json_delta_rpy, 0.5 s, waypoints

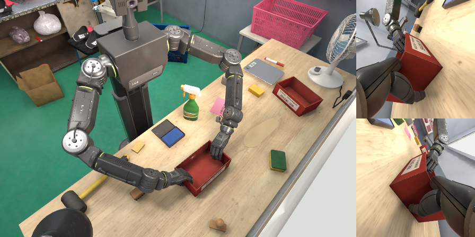R 588 -146 24, 36 22 -91, -3 97 22, 7, tips 11 31 104, 17 49 106, 3 51 106, -10 53 102, -24 57 92. L 583 63 23, 37 -20 -91, -4 97 -23, 29, tips 12 -19 104, 18 -60 105, 3 -60 105, -10 -60 102, -23 -62 92. Base. Camera 838 -388 919, -47 39 -79, 63 77 0

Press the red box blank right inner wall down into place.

{"right": {"position": {"x": 1.6, "y": 0.5, "z": 32.8}, "rotation": {"roll": -0.1, "pitch": 1.5, "yaw": -0.1}, "grip": 0.30, "thumb": {"thumb_x": 1.8, "thumb_y": -11.1, "thumb_z": 0.6}, "index": {"index_x": 1.1, "index_y": 9.7, "index_z": -0.3}, "middle": {"middle_x": 0.6, "middle_y": 9.0, "middle_z": -0.3}, "ring": {"ring_x": 0.0, "ring_y": 9.2, "ring_z": 0.0}, "little": {"little_x": 0.5, "little_y": 8.9, "little_z": 0.1}}, "left": {"position": {"x": 1.8, "y": 1.5, "z": 33.6}, "rotation": {"roll": 0.2, "pitch": 1.1, "yaw": -0.1}, "grip": 0.44, "thumb": {"thumb_x": 0.4, "thumb_y": 3.8, "thumb_z": 0.0}, "index": {"index_x": -0.5, "index_y": -3.9, "index_z": 0.0}, "middle": {"middle_x": 0.0, "middle_y": -3.4, "middle_z": 0.0}, "ring": {"ring_x": 0.0, "ring_y": -3.4, "ring_z": 0.0}, "little": {"little_x": 0.0, "little_y": -3.4, "little_z": 0.0}}, "base": {"forward": 0.1, "left": 0.0, "turn_left": 0.0}}
